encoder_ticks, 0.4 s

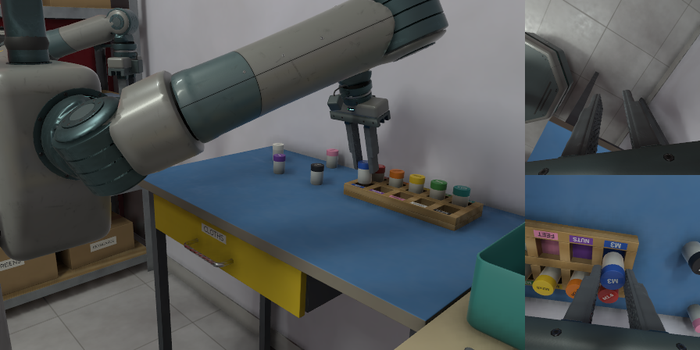R joints 121 35 -121 99 97 -66 59, 693 -216 854, 31 0 -95, -1 100 -1, 32. L joints 119 77 -94 123 109 -106 -2, 422 432 907, 0 0 -100, 77 64 0, 30. Torso joints 485. Base. Camera -170 -836 1155, 63 72 -30, 75 -66 1
3421,2452,676,3176,3153,1298,2719,32,3403,2925,978,3445,3289,837,2026,30,485,0,0,2048

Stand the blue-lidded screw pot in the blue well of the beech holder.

3404,2453,671,3184,3133,1312,2732,29,3403,2925,979,3445,3289,837,2026,30,485,0,0,2048
